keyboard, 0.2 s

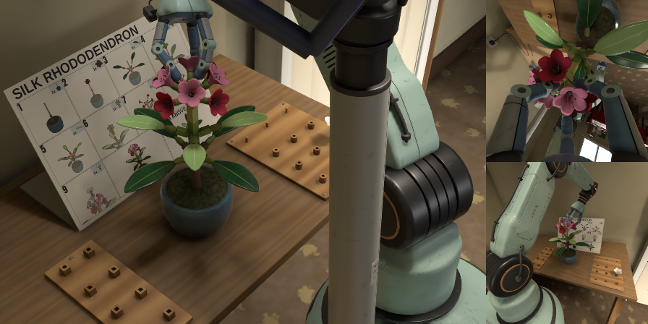R -91 695 1014, 7 78 -63, 95 14 29, 29, tips 0 -22 146, 20 12 146, -19 11 146. Base. Camera 1016, 0 66 75, 100 0 0

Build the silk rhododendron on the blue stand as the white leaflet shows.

-
